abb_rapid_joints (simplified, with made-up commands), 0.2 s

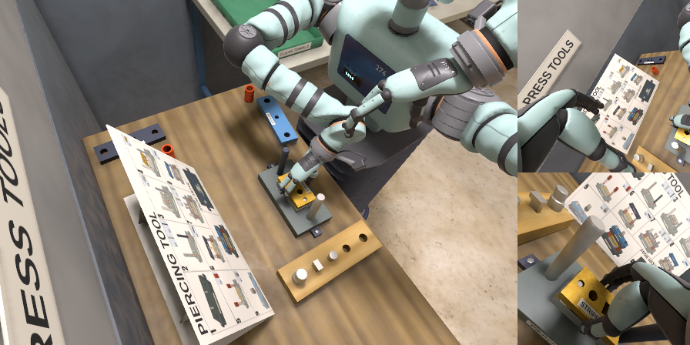R joints 104 13 -84 108 99 -122 163, 384 107 62, 0 0 -100, 100 -9 0, 52, tips 13 7 104, 20 72 105, 4 72 105. L joints 113 84 -45 109 149 -117 73, 400 212 420, 0 0 -100, -89 46 0, 81, tips 13 10 103, 18 -89 104, 3 -90 105. Torso joints 214. Base. Camera 731 335 741, -36 -39 -85, -82 57 9
T_ROB_R: MoveAbsJ [103.7,13.2,-83.7,107.6,99.2,-121.9,163.1], v10, fine, tool0;
T_ROB_R: g_MoveTo 52.5;
T_ROB_R: Set_thumb [12.6,6.6,104.4];
T_ROB_R: Set_index [20.0,71.8,105.2];
T_ROB_R: Set_middle [4.5,71.7,105.1];
T_ROB_L: MoveAbsJ [113.4,84.4,-45.1,108.6,149.3,-117.2,73.3], v10, fine, tool0;
T_ROB_L: g_MoveTo 80.6;
T_ROB_L: Set_thumb [12.7,10.3,103.3];
T_ROB_L: Set_index [17.8,-89.0,104.3];
T_ROB_L: Set_middle [3.4,-89.5,105.2];
Set_torso [214.1];
Set_base [0.0,0.0,0.0];

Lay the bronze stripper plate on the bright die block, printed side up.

T_ROB_R: MoveAbsJ [103.9,13.3,-83.6,107.8,99.5,-121.9,163.1], v20, fine, tool0;
T_ROB_R: g_MoveTo 55.1;
T_ROB_R: Set_thumb [12.6,4.7,104.4];
T_ROB_R: Set_index [20.1,73.8,105.2];
T_ROB_R: Set_middle [4.5,72.7,105.1];
T_ROB_L: MoveAbsJ [113.4,84.5,-45.0,108.7,149.4,-117.2,73.4], v10, fine, tool0;
